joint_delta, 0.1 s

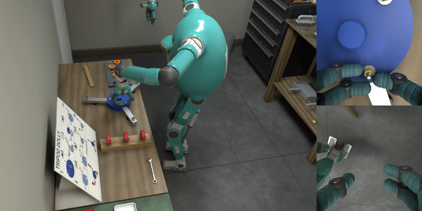R joints 70 96 -41 131 -69 96 -62, 307 -310 210, 0 0 -100, 47 -88 0, 40, tips 0 -29 145, 12 28 146, -12 28 146. L joints 50 96 -57 116 -89 72 -129, 354 412 36, 0 -1 -100, -96 -28 1, 6, tips 0 13 130, 12 -16 131, -12 -5 127. Torso joints 484. Base. Camera 46 1694 1187, 6 -75 -66, -99 -13 5

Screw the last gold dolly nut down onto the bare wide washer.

R500500500500500500500499t500500500i500500500m500501500 L491503507508497497790502t500501500i500503500m500495501 B500500500
